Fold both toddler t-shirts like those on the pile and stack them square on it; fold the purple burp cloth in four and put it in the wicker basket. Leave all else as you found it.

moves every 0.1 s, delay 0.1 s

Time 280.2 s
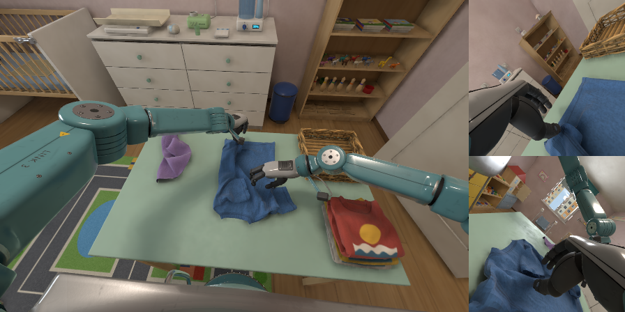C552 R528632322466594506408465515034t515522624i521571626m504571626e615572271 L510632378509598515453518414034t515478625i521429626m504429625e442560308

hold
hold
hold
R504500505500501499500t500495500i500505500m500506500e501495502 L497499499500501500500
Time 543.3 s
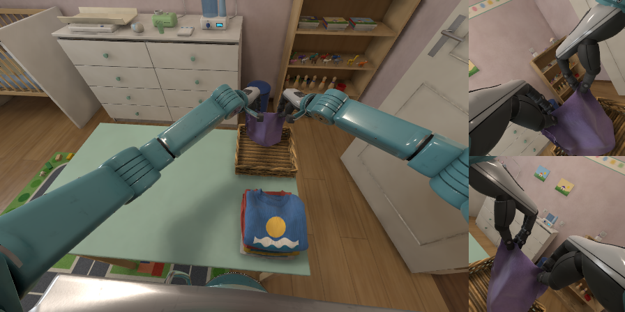C552 R547606381479592533484464592000t515536624i517551625m504550624e604564285 L524606383527592529469536412000t517463625i523449626m504452626e451581298

R499501489498499500500 L499501489
R499501489 L499501490498500501500
R499502490498500499500 L499503490
R499503490498500499500 L499503490498500501500
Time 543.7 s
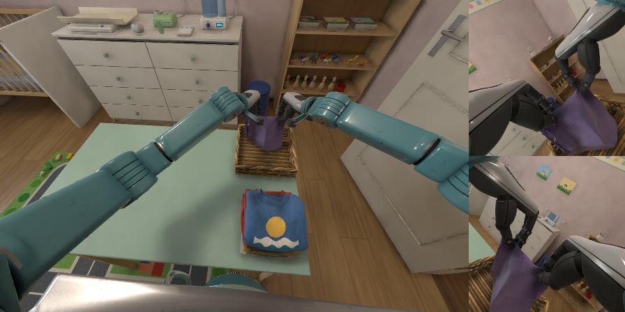C552 R546607376479593531483466592000t515536624i517551625m504550624e606564283 L523607378525593526468534412000t517463625i523449626m504452626e449583297

R499504490498500500500 L499503490
R499504490498500500500 L500503490
R499504491 L500504491499501500500
R499503493 L499504492498501501500
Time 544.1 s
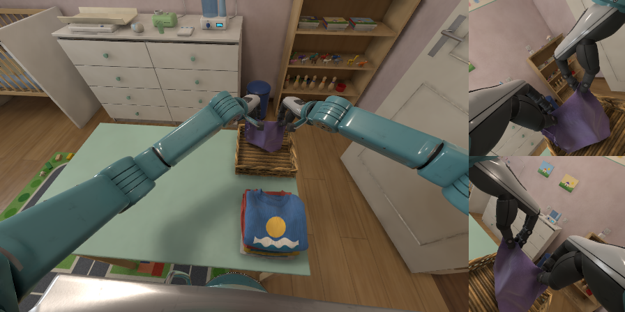C552 R546608372480594528483468593000t515536624i517551625m504550624e608565281 L523608374525594525467532411000t517463625i523449626m504452626e447585296

R499503495499499500500 L499503494e496500500
R500502496 L500502496e497500500
Le499500500
R500501499
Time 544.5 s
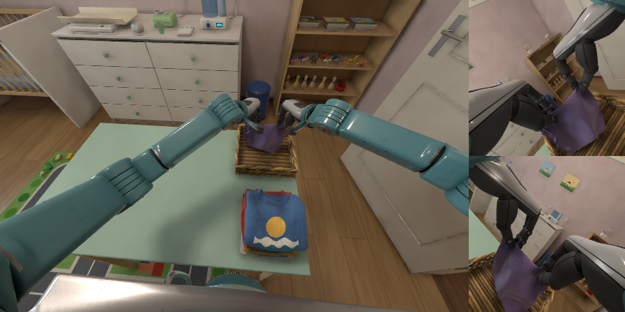C552 R546609369480594527483469594000t515536624i517551625m504550624e609566280 L523609371524594523466531411000t517463625i523449626m504452626e446586295

L500500500
hold
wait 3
R500496500501501500500 L500497501501500499500
R500492501502501500500 L500493501502499499500
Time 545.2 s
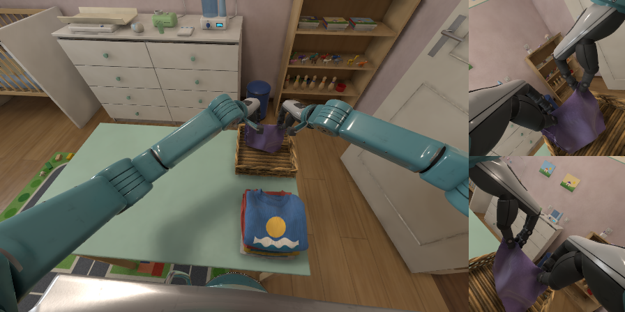C552 R546609369480594527483469594000t515536624i517551625m504550624e609566280 L523609371524594523466531411000t517463625i523449626m504452626e445586295

R501488502503501501500 L500488502503499499500
R501485503504500501500 L501485503504499498500
R501483505505500501500 L500482505505499498500
R500481507506501501500 L500481506505500498500
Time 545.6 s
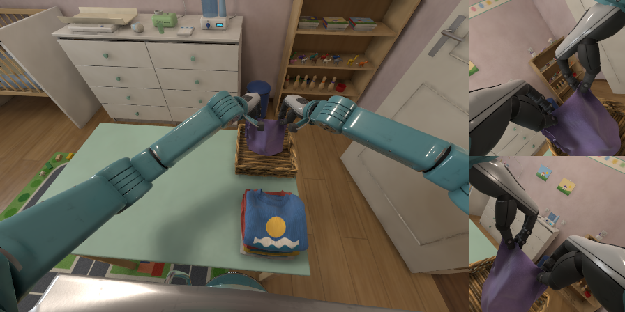C552 R546604371479592532484464592000t515536624i517551625m504550624e610565279 L523604373526592528469536412000t517463625i523449626m504452626e445586295

R500481508506501502500 L500481507505500498500
R501483508506501502500e501496501 L501482509505499498500
R502483510506501501500 L501483511506499497500
R501483513505501501500 L501484513505499497500
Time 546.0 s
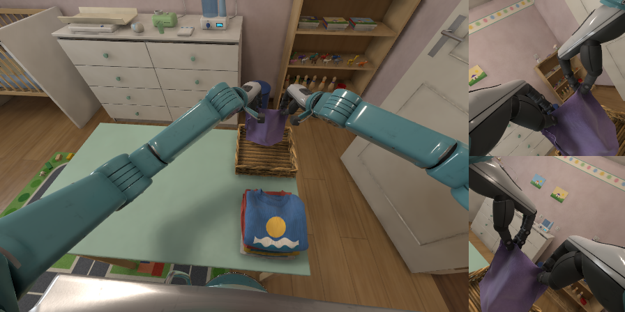C552 R546596374478589540486456589000t515536624i517551625m504550624e610564280 L523596376529589536470544415000t517463625i523449626m504452626e445584297

R501484515505501501500 L501485515505499498500
R502486517505501501500 L501485516505499498500
R502489518506501501500 L501489517505499498500
R501492518506500501500 L502492519505499498500
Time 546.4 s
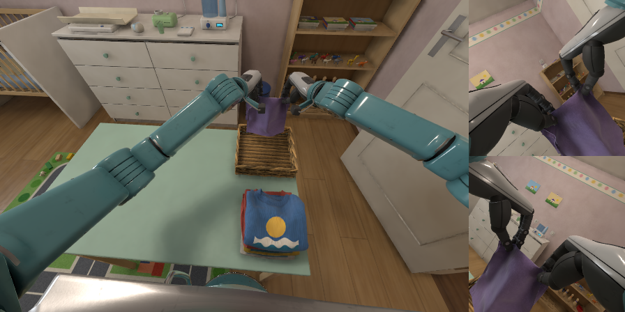C552 R547589381477585547488449585000t515536624i517551625m504550625e608563282 L524589383531585542473551418000t517463625i523449626m504452626e447581298

R502496519505500501500 L502496519505499498500
R502498520505501502500 L502498519505499498500
R502499520506501502500 L501499520506500498500
R502500520506501501500 L501499521506500498500
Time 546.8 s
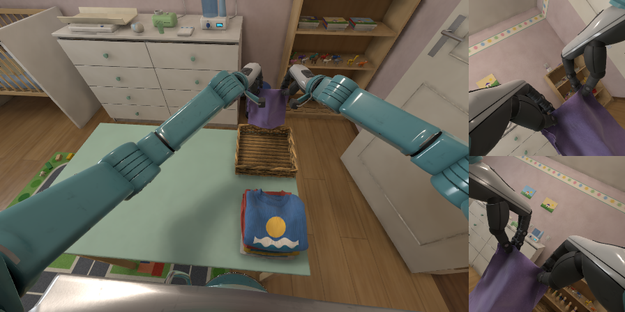C552 R547587390476581554490443581000t515536624i517551625m504550625e604564284 L525587392533581549476557422000t517463625i523449626m504452626e451579300

R502500521505501501500 L501500521505499498500
R502501521505501501500 L502500521505499497500
R502502521505501501500 L502503521504499498500e512485506
R502505520504501501500 L502505519503499499500e513482507
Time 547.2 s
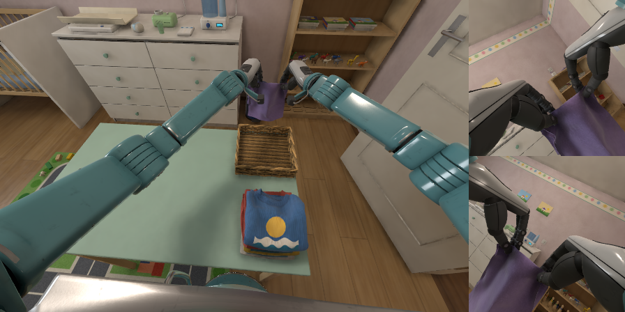C552 R548587399475576560492436577000t515536624i517551625m504550625e598566287 L526587401535576555478564426000t517463625i523449626m504452626e456575301

R501506517503501501500 L501506518503499499500e515482505
R501507514503500500500 L501507515503500499500e518483503
R501506511502500500500 L501506511502500499500e518486501
R501504508 L501505507e516489500
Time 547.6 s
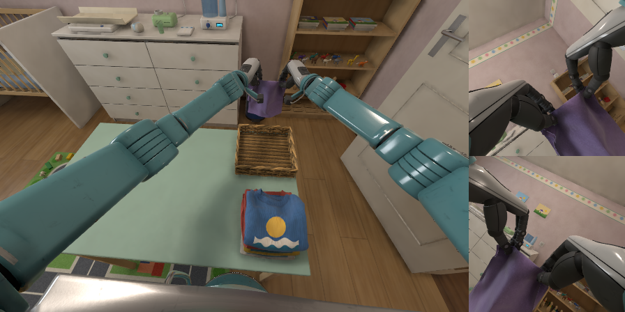C552 R549590406475573564492433574000t515536624i517551625m504550625e590566291 L526590409536573558480567429000t517463625i523449626m504452626e463567304

R500503504501501500500 Le509493499
hold
R500500500 L499500500
hold
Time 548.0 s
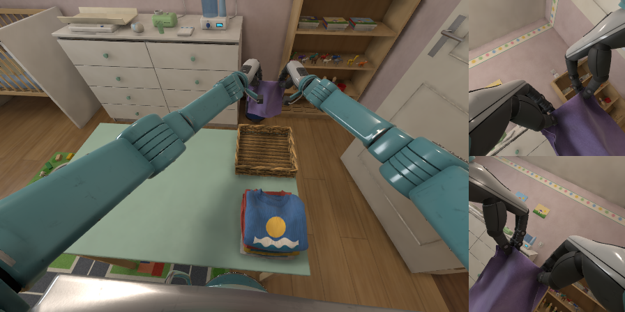C552 R549591408475572565493432573000t515536624i517551625m504550625e586567292 L526591410536572559480567429000t517463625i523449626m504452626e467564304

hold
hold
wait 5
R500503500 L500502500
R500506499 L500505500
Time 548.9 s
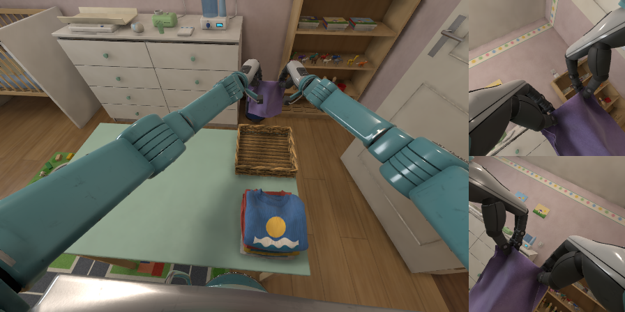C552 R549591408475572565493432573000t515536624i517551625m504550625e586567292 L526591410536573559480567429000t517463625i523449626m504452626e467564303

R500509499499499500500 L500509499
R500511499 L500512498
R500512497499500500500 L500513497499500500500
R499512495 L500512496
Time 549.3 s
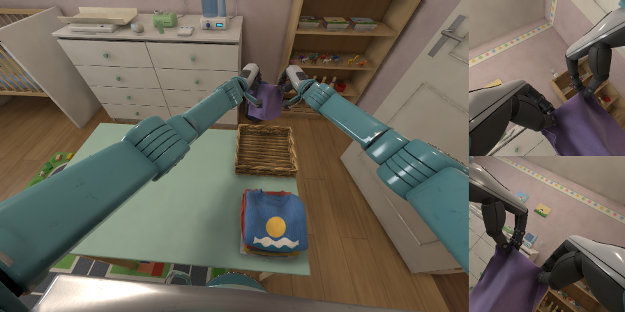C552 R549595408475573564492433574000t515536624i517551625m504550625e586568292 L526595409536573558480567429000t517463625i523449626m504452626e469564303

R500509494499500500500 L499507496499500501500e490508501
R499506493498500500500 L499505493499500501500e482509503
R499504490 L499505489498500501500e476511502
R499503487498500499500 L499504486e475511502
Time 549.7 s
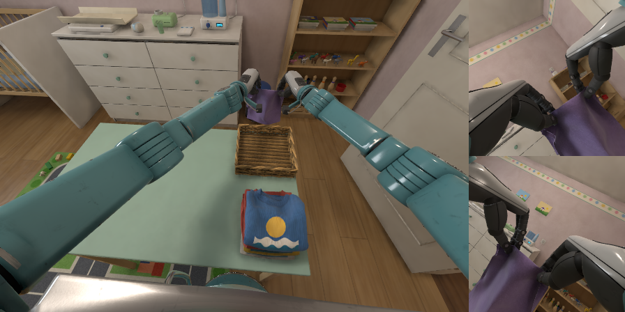C552 R549599405475574562492435575000t515536624i517551625m504550625e587571290 L526598407535574557479566428000t517463625i523449626m504452626e465568302

R499502485 L499504484498501501500e475511501
R498502484498499500500 L499503484498501501500
R499502484498499500500 L498503484497501500500
R499503484498499499500 L499502484498501500500
